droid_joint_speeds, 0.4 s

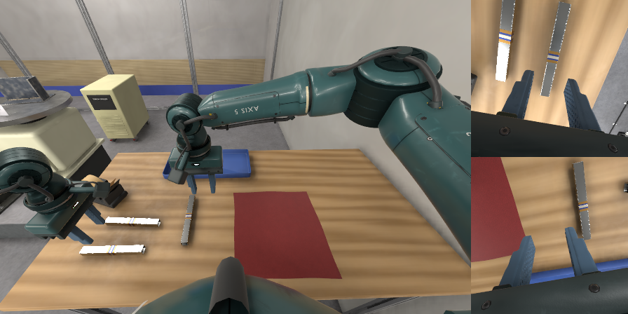R joints 106 1 -104 88 -73 78 -98, 404 74 176, 0 -1 -100, -2 100 -1, 38. L joints 106 85 -115 128 -94 81 -48, 327 344 119, 0 -1 -100, -100 3 0, 38. Torso joints 441. Base. Camera 114 -2 528, 76 -2 -65, -3 -100 0

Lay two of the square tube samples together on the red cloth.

[-0.34, -0.55, -0.12, -0.80, -0.11, -0.05, -0.24, 0.65, -0.01, 0.02, 0.00, 0.00, -0.01, 0.00, 0.03, 0.65, -0.001, 0.000, 0.000, 0.000]
